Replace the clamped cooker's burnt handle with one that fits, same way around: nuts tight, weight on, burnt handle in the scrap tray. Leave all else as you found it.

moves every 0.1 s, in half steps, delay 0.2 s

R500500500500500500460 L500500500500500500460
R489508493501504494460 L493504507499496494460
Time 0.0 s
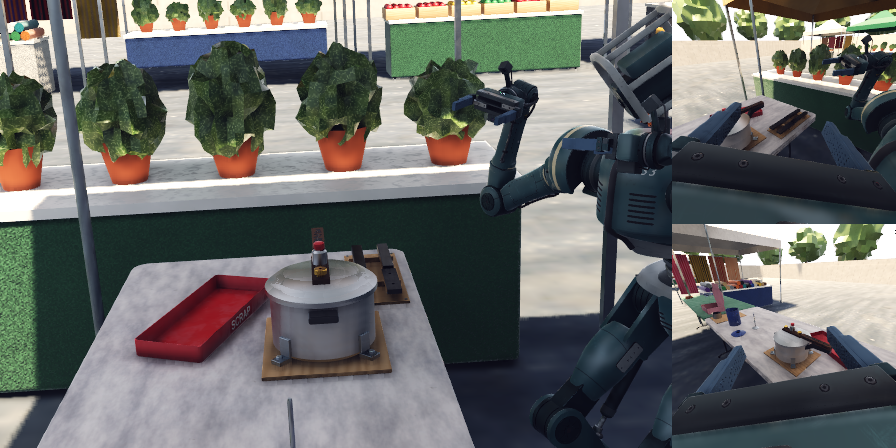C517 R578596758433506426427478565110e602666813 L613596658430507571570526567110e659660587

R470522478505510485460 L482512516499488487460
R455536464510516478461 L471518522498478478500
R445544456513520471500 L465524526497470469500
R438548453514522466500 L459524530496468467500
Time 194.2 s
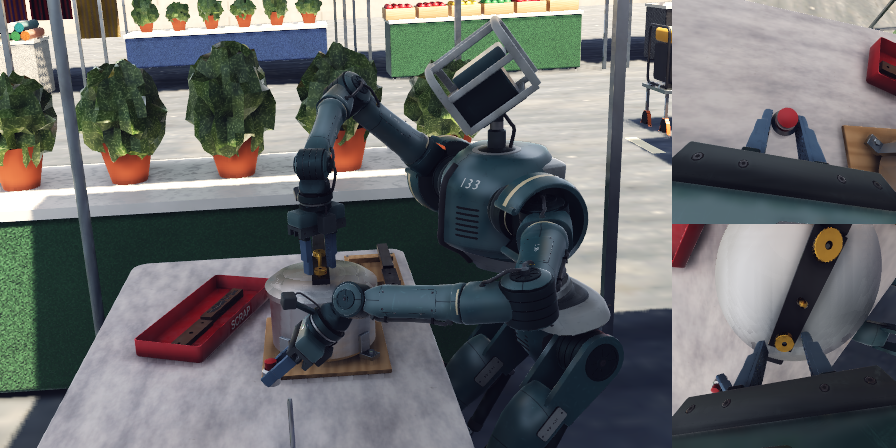C517 R484652660500600499580500560046e502577729 L460680600426567507509500600031e570636567

R466458589515462512500e504486530 L503384517500504500500e497456499
R458478608518452517500e508478577 L508388532500504500500e492454502
R454486615515448521500 L516402556e485458507
R454486615512448523500 L522420578500502500500
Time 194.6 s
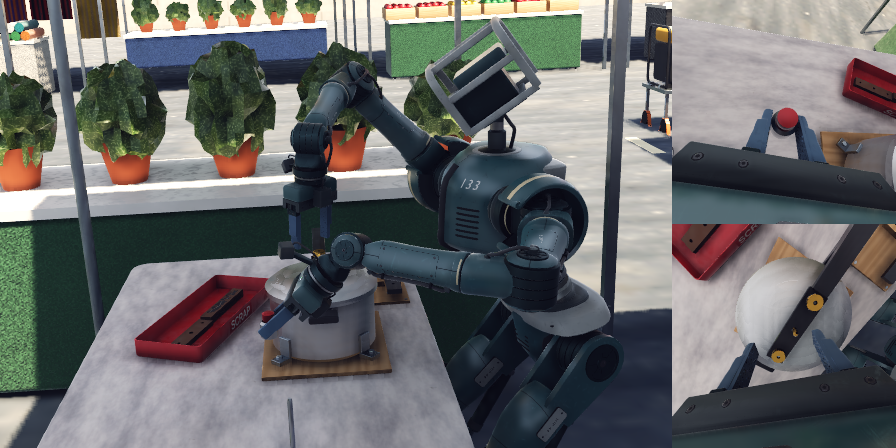C517 R479642674492599507566499575078e505573738 L460657602426567509511500599031e570628566

R454490613512450523500e500512615 L526448596500504500500
R455488610510450524500e491534627 L530470606
R454488608507448524500e498550635 L531486612500504500500
R453486606504448526500e505570642 L531494615
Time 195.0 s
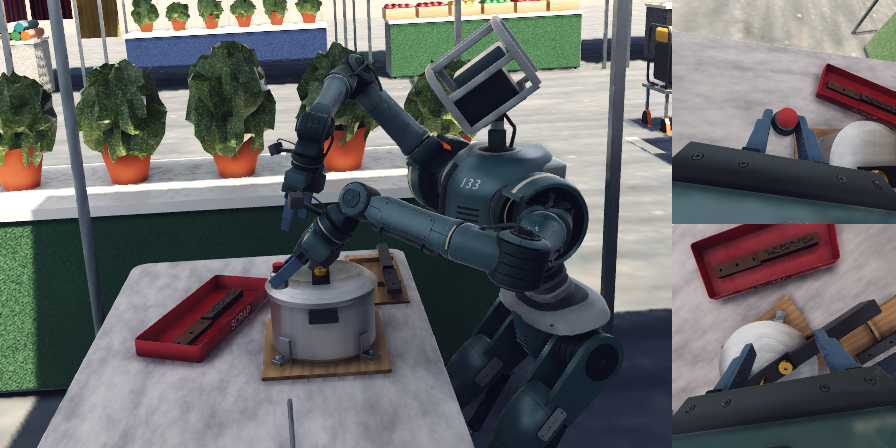C517 R470640696474596510536500593080e506572760 L465642617427567510513500599031e566620568

R454486605502450527500e521586645 L533498616500504500500
R457488602500452526500e530604637 L532500614
R465490588499458522500 L532500614500504500500
R472492569499468517500 L532500614
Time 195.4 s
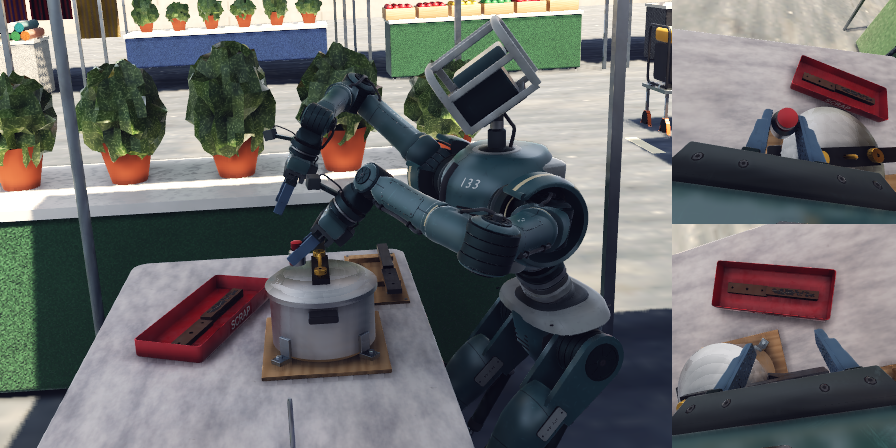C517 R459637722452588497494500600080e507586791 L473641645427567511516500599031e555616574

R483494537499482510500 L531506608502504499500
L526512596
R500498500 L517524562501504502500
L508530528e483506518
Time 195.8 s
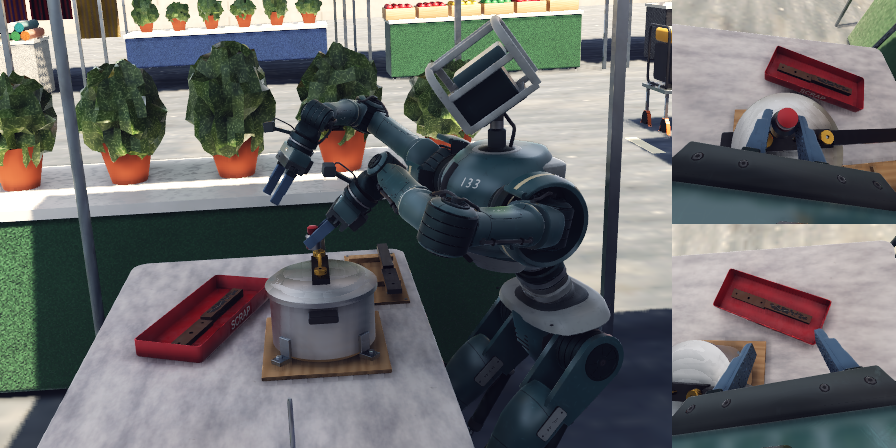C517 R454635734445582486474499597080e514603809 L480642669427567513518500598031e541611586

L504522507
hold
hold
hold
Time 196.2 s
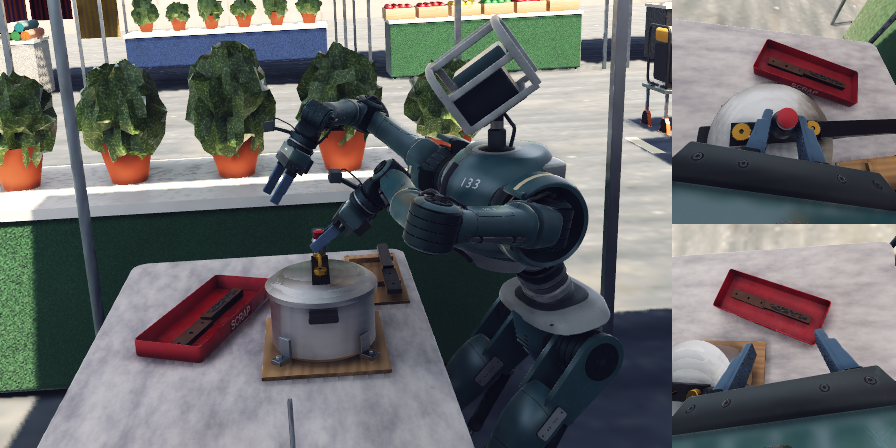C517 R454635734445582486474499597080e514603809 L482646675427566514519500598031e535612592

hold
L496502500
L494504501
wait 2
R500500500 L500500500
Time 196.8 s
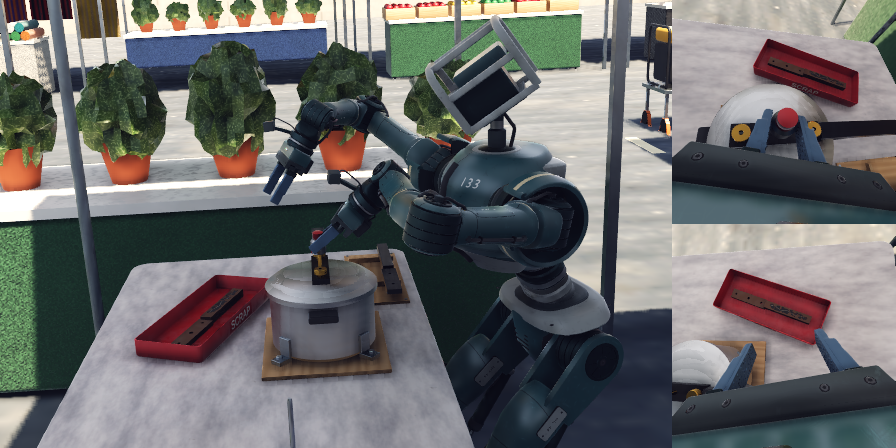C517 R454635734445582486475499597080e514603809 L481647675427567514519500598031e535612592

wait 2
L500504500
L500508500
L501510502
L501510502
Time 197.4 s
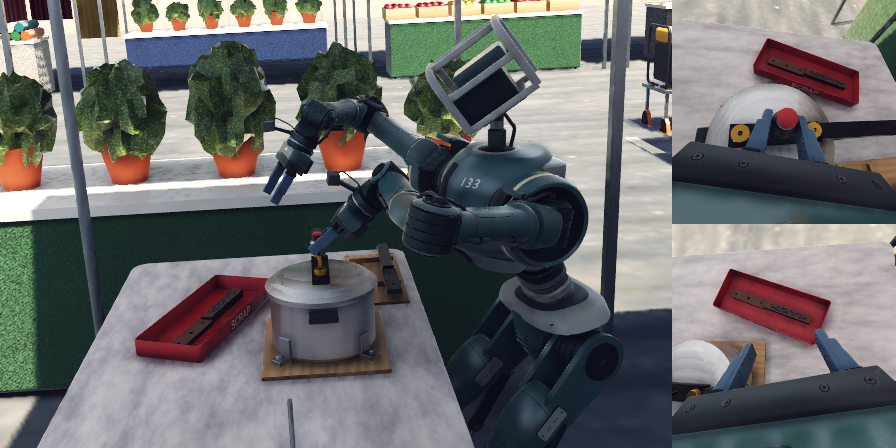C517 R454635734445582486475499597080e514603809 L481648675427567514519500598031e535613592

L500514500
L498516501
L498492501
hold
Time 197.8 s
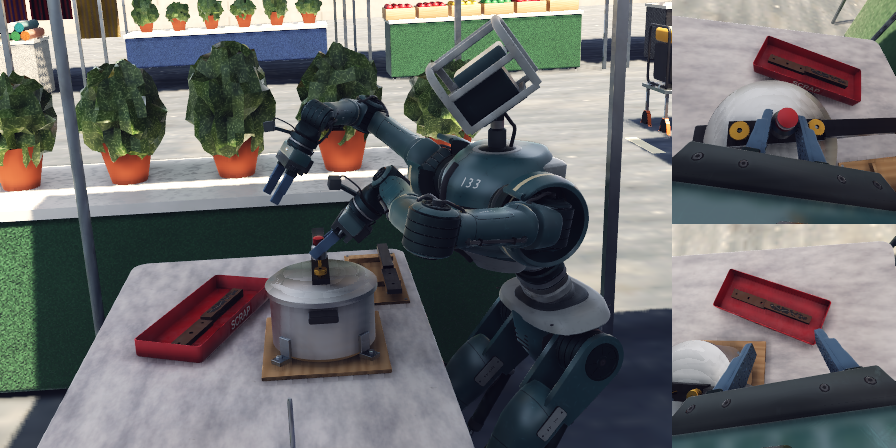C517 R455635734445582486475499597080e514603809 L481650675427567514519500598031e534614592

hold
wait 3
L498502501500500500500
L497506502
L497510502
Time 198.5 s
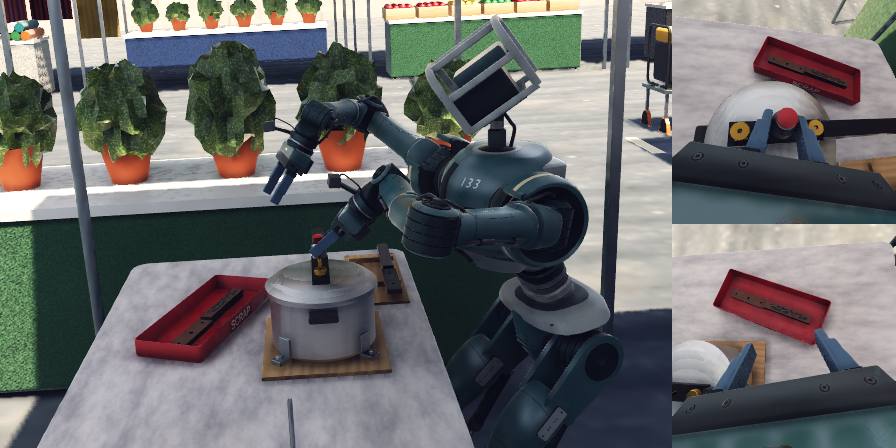C517 R454635734445582486475499597080e514603809 L481649675427567514519500598031e534614592

L498510501
L498512501
L498512501
L498512501
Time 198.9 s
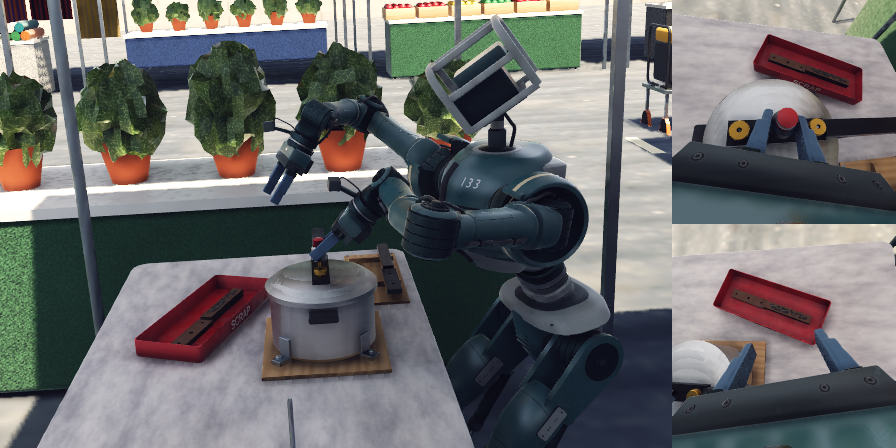C517 R454635734445582486475499597080e514603809 L481651675427567514519500598031e534615592

L498510501
L498508501
hold
L498500501
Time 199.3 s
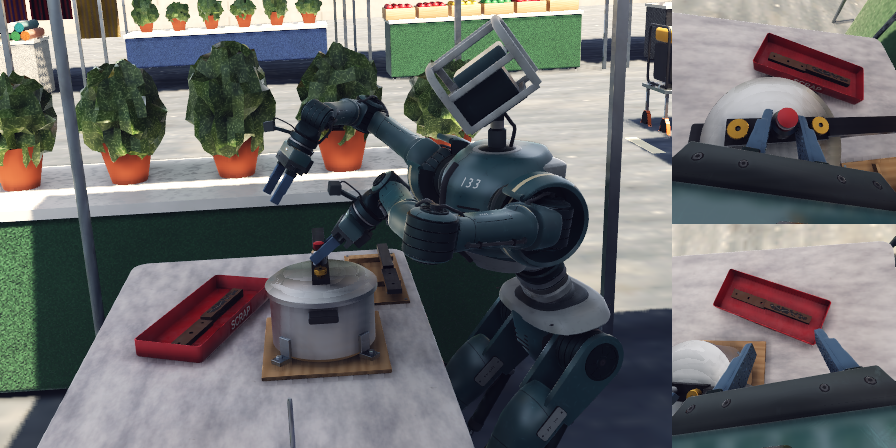C517 R455635734445582486475499597080e514603809 L481653675427567514519500598031e534616592

hold
hold
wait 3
L498500501500500500516
hold
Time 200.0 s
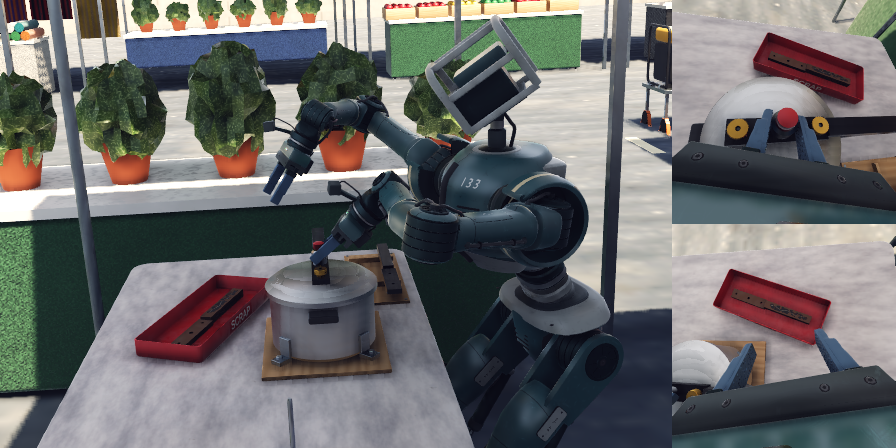C517 R454635734445582486475499597080e514603809 L481653675427567514519500598031e534616592

hold
hold
L502498499
L517484497
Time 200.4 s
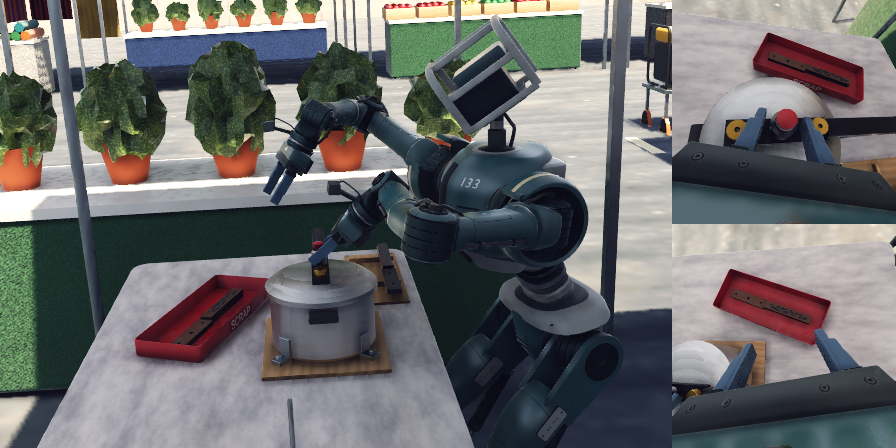C517 R454635734445582486475499597080e514603809 L481653675427567514519500598047e534616592

L536466490500500500533
L550448474
L553438456499500498500
L544434431497500488500
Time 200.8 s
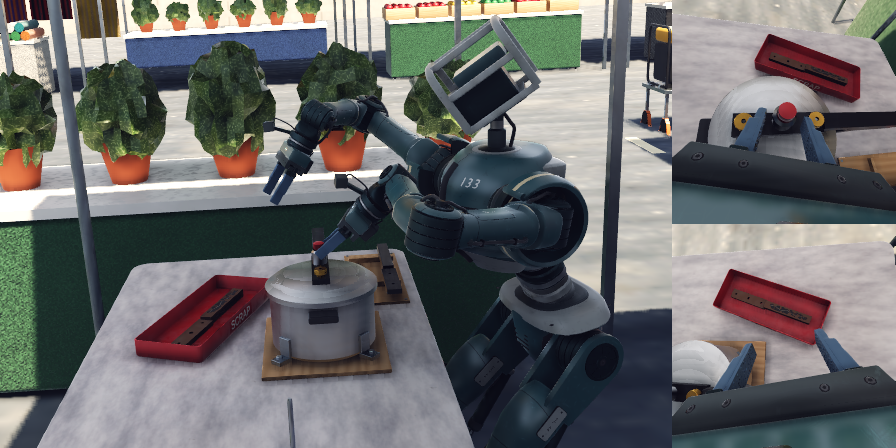C517 R454635734445582486475499597080e514603809 L486648673427567514519500598051e535614591

L534438411495498477500
L524448413496498470500
L519460432496500470500
L510478463496500482500
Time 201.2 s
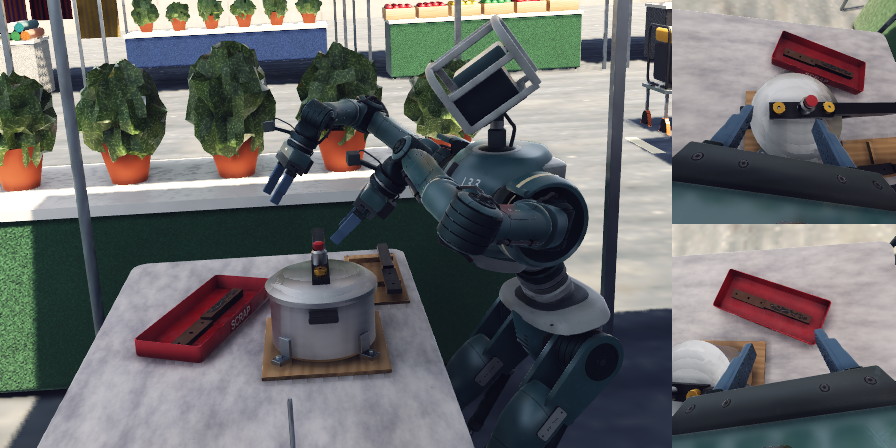C517 R454635734445582486475499597080e514603809 L495634657435575512519500598080e549608580

L504492488499500494500
hold
hold
hold
